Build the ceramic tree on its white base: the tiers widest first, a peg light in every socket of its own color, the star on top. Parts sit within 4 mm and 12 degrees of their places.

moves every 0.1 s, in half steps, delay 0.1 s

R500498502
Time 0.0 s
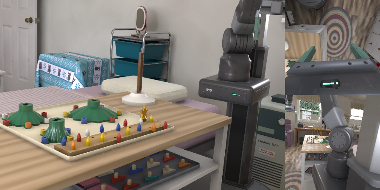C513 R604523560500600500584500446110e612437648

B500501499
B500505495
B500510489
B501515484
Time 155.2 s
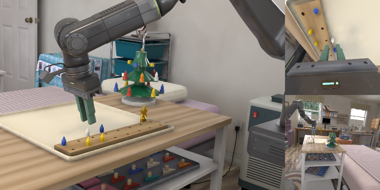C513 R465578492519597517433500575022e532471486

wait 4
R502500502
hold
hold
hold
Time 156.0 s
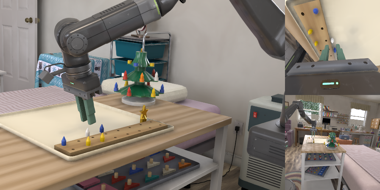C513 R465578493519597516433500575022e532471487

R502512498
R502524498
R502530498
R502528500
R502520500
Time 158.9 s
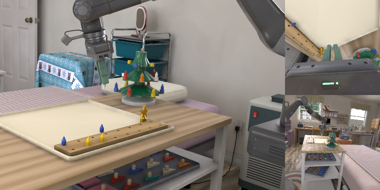C513 R470561545523597508465500594010e536462515

R514482600502522500500
R514482602502520500500
R514482602500520500500
R514482602500520500500
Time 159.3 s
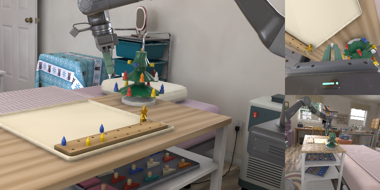C513 R473556568524597505480500598010e536464528

R514484600500520500500
R514482600502520500500
R516484602502520500500
R516488600500522500500
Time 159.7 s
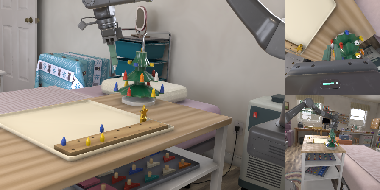C513 R475552591524597501496500600010e536469541

R519494599500522500500
R520502591500518500500
R522512565500512500500
R521520535502508500500
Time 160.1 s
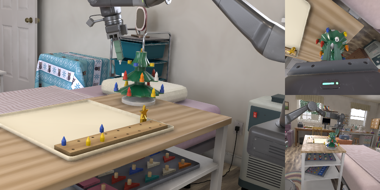C513 R479552611524597497511501599010e535479554

R511514513502504500500
hold
R502502500
hold
hold
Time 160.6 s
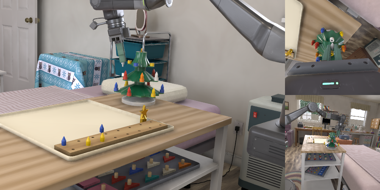C513 R481554615524597497514500599010e536481557

hold
R502500498
R503500497
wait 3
R509520498
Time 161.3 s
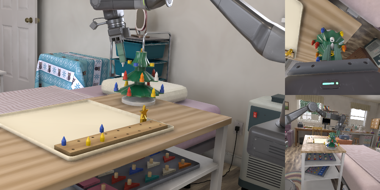C513 R481554614524597497514500599010e536480557

R513536497
R511528496
R505512497
R502506498
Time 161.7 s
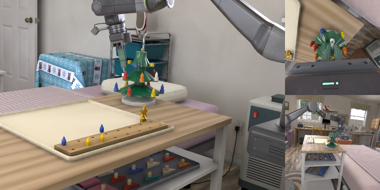C513 R482559614525597497514500599010e536480557

R502508500
R502506500
R502504498
R502504498
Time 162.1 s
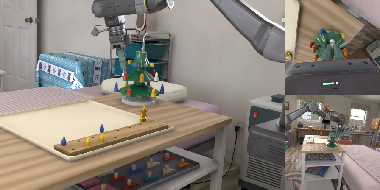C513 R482561614524597497514500599010e536481557

R502506498
R502508498
R504508499
R502506500
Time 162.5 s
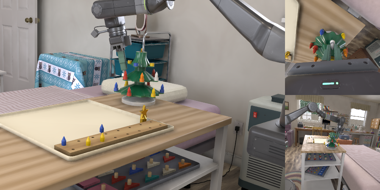C513 R482562614524597497514500599010e536481557

R502504500
hold
hold
hold
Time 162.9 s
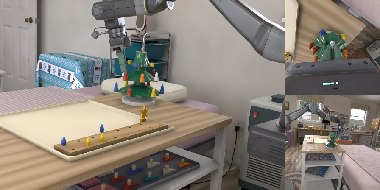C513 R482563614524597497514500599010e536481557

R502502500500500500512
hold
hold
R502500498
hold
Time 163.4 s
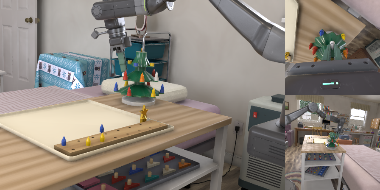C513 R482563614525597497514500599010e535481557

hold
R500490500
R496474501
R491454496
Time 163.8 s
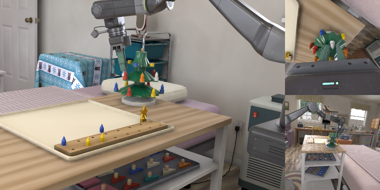C513 R482561614524597497514500599022e535481557

R484436490500498500500
R481442465500492500500
R485472429500482500500
R492498402500478500500
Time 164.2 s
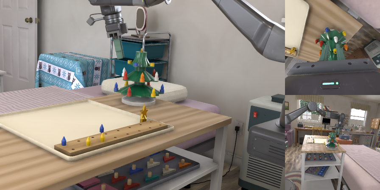C513 R478550608525597498509500600022e535479554

R495512394500476500500
R497518395500476500500
R499520395500476500500
R501518396500476500500
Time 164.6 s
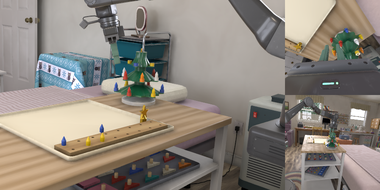C513 R477552585525597503491500600022e537467540

R501518396500476500500
R501520396498478502500
R502520394498478502500
R501520396500476500500
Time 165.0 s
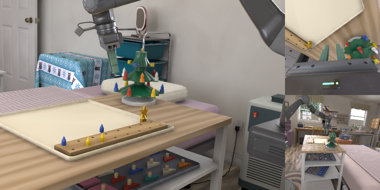C513 R476557562524597507473500596022e539461527

R501520396500476500500
R501520396500476500500
R501520396500476500500
R501520396498478500500
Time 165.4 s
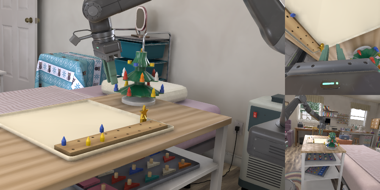C513 R476560541522597511457499590022e540457514

R499520395498478500500
R499520395500476502500
R501522396500476502500
R501522396498478500500
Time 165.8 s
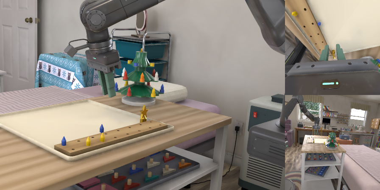C513 R476565515520597516440499580022e541457501

R499524395498478500500
R499528397500476500500
R501532404500478500500
R501536422500482500500
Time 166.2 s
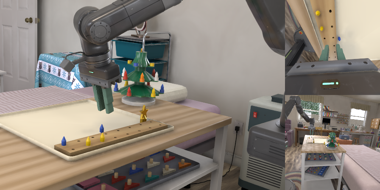C513 R475571492517597519427500568022e540460488

R501536449498488502500
R501528476
R502514492
R500504500500500500500
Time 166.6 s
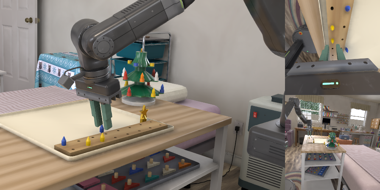C513 R475577482515597519422500562022e539464480

hold
hold
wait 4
R502512502
R502524502
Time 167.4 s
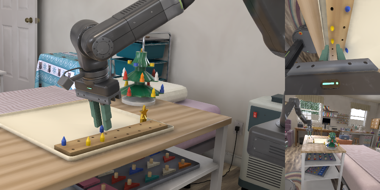C513 R475578482515597519422500562022e539465480

R502530500
R502526500
R502520500
R502514500500500500486
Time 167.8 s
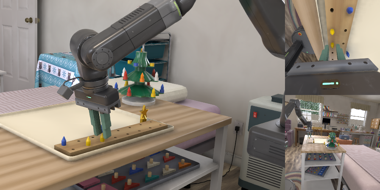C513 R475584482516597519422500562022e537468480

R502508500
R502504500
hold
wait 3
R502482500
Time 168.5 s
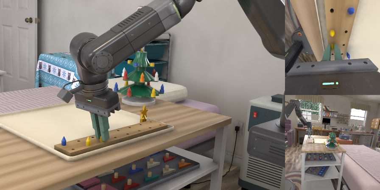C513 R475585482516597519422500562010e536469479

R503462505
R504442526500506500500
R507434551500512500500
R508438574500516500500
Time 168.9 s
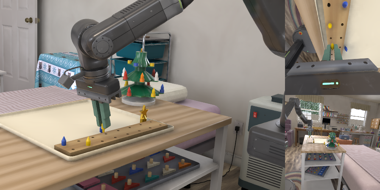C513 R476575486516597519424500565010e539464482

R509450588500520500500
R507462594500522500500
R509468596500522500500
R510472599500522500500
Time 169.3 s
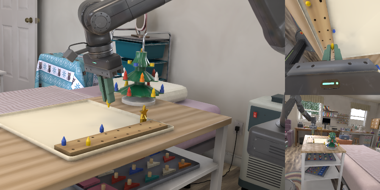C513 R477565505519597516435500576010e542457493

R510474599500522500500
R510476599502522500500
R510476599502522500500
R510476601500524500500
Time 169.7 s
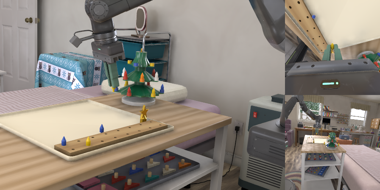C513 R479559527521597513449500586010e544454505

R510476601500524500500
R510476599502522500500
R510476599502522500500
R510476599500522500500
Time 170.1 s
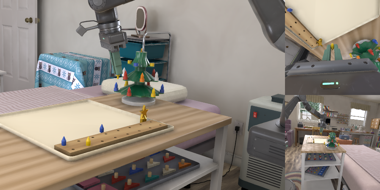C513 R480553550523597509465500594010e545454517

R508476598500522500500
R510476599502522500500
R510476599502522500500
R510476599500524500500
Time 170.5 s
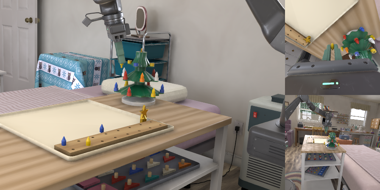C513 R482548572524597505482500598010e544456529

R510478599500524500500
R510478599500522500500
R513480597500522498500
R515486596502522500500
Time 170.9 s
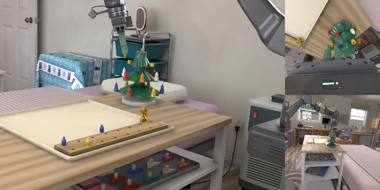C513 R483542594525597500500501600010e543462541

R516496590502522500500
R518508564500516500500
R519518535500508500500
R513512513502504500500
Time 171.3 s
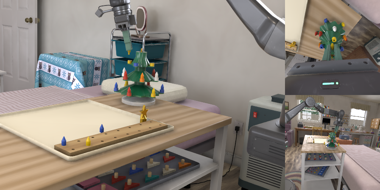C513 R487543611525597496514500599010e541470553

hold
hold
hold
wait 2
R502502498
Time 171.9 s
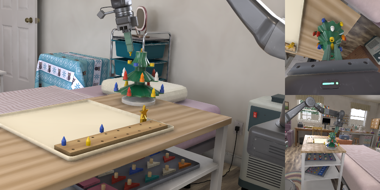C513 R488544612524597497515500599010e542470554

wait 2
R502500498
hold
R502502498
R502514498
R502524498
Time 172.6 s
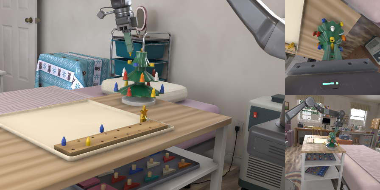C513 R488544612524597497515500599010e542470554

R502522498
R502512498
R502506498
R502504498
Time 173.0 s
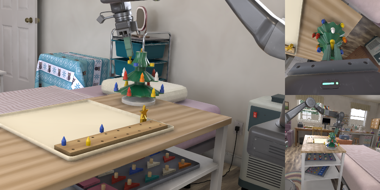C513 R488548612524597497515500599010e541471554

R502504498
R502504498
R502506498
R502508500
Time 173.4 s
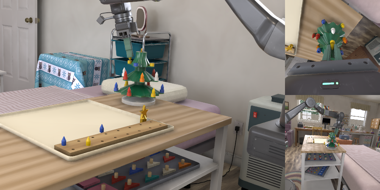C513 R488549612524597497515500599010e541471554

R502508500
hold
R502502498
hold
hold
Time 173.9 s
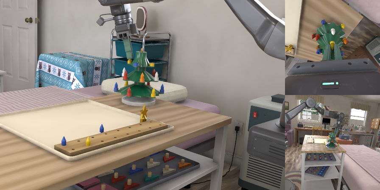C513 R487550612524597497515500599010e541471554

R502500500500500500512
hold
hold
hold
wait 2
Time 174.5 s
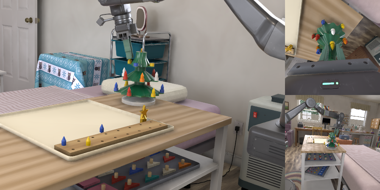C513 R487550612525597497515500599022e541472554

R500500498
R492488500
R479474501
R465460500500498500500
R457456492500496500500
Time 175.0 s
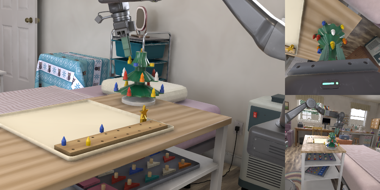C513 R485547612524597497515500599022e540473555

R467480458500484500500
R481510420500472500500
R494520402500468500500
R497526403500466500500
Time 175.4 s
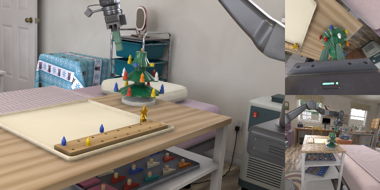C513 R477543603525597500503500600022e537473549

R497530403500466500500
R497530403500468502500
R499528403498468502500
R499528403498466500500
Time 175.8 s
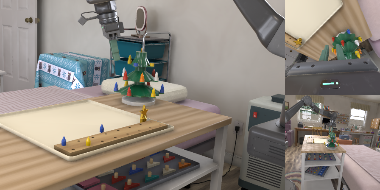C513 R476548584525597506480499598022e539463535

R499528403500466500500
R498528401500468500500
R498528401500468500500
R497530403500468500500
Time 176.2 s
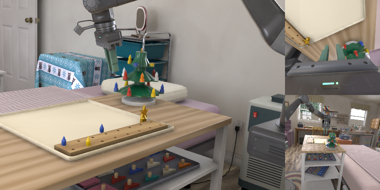C513 R475555559522597512453500588022e540459523

R499528403500468502500
R499528403498468502500
R497528403498468500500
R497530403500466500500
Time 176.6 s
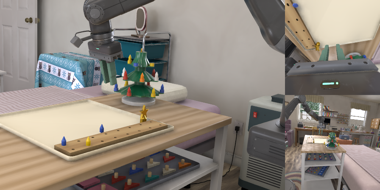C513 R475561538518597517432500574022e541457510

R497532403500468500500
R497534405500468500500
R498540409498470500500
R498542418498474502500
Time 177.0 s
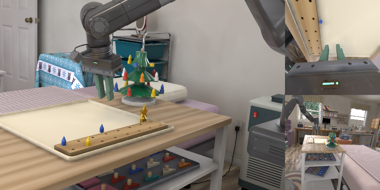C513 R473569516514597522416500554022e540458498

R499540442500480502500
R501534469500488500500
R501520488
hold
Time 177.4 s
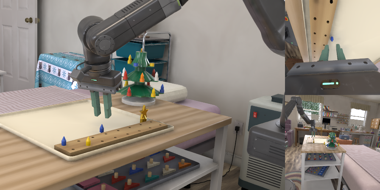C513 R473577503510597523409500540022e538462490

R502500500
hold
hold
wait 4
R502512500
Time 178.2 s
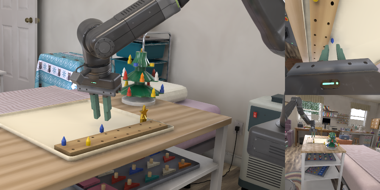C513 R473578502510597523409500540022e538463490

R502524500
R502530500
R502526500
R502520500
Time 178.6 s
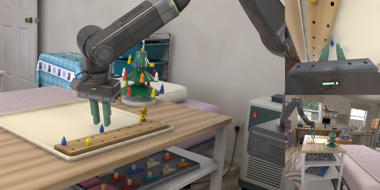C513 R473583502510597523409500540022e536465490

R502512500500500502486
R502508500
R502504500500500500500
hold
